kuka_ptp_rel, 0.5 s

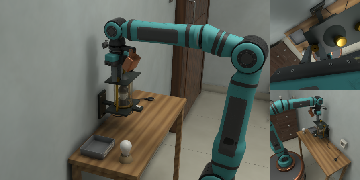R joints 21 -10 102 0 88 -169, 518 -175 1033, 0 0 -100, -53 -85 0, 24. Camera 335 1326 1662, 6 -91 -41, -100 -7 1

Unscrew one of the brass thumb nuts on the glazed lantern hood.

PTP_REL {A1 -0.06, A2 0.13, A3 -0.02, A4 -0.08, A5 -0.10, A6 53.29}
GRIP(34.1)
